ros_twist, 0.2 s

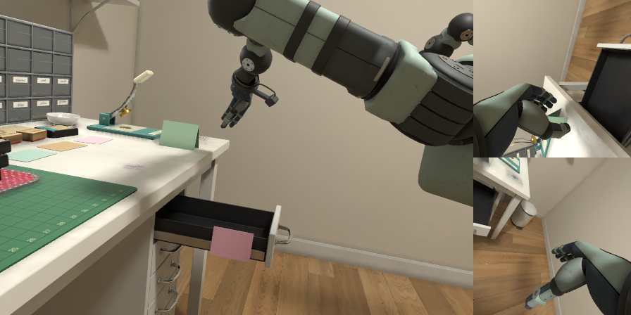R 439 -271 929, 0 0 -100, 100 0 0, 81, tips 13 -10 103, 18 89 104, 3 90 105, -11 90 102. L 579 197 847, 36 31 -88, -65 76 1, 42, tips 13 -12 105, 18 -67 105, 4 -67 106, -11 -67 102. Camera -183 707 954, 79 -57 -21, -56 -82 12

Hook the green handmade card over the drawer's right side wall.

right_twist: {linear: {x: 0.000, y: 0.000, z: 0.000}, angular: {x: 0.00, y: 0.00, z: 0.00}}
right_gripper: {position: 0.081}
right_thumb: {thumb_x: 0.000, thumb_y: 0.000, thumb_z: 0.000}
right_index: {index_x: 0.000, index_y: 0.000, index_z: 0.000}
right_middle: {middle_x: 0.000, middle_y: 0.000, middle_z: 0.000}
right_ring: {ring_x: 0.000, ring_y: 0.000, ring_z: 0.000}
left_twist: {linear: {x: 0.236, y: 0.057, z: 0.028}, angular: {x: 0.02, y: -0.06, z: 0.00}}
left_gripper: {position: 0.042}
left_thumb: {thumb_x: 0.000, thumb_y: 0.000, thumb_z: 0.000}
left_index: {index_x: 0.000, index_y: 0.000, index_z: 0.000}
left_middle: {middle_x: 0.000, middle_y: 0.000, middle_z: 0.000}
left_ring: {ring_x: 0.000, ring_y: 0.000, ring_z: 0.000}
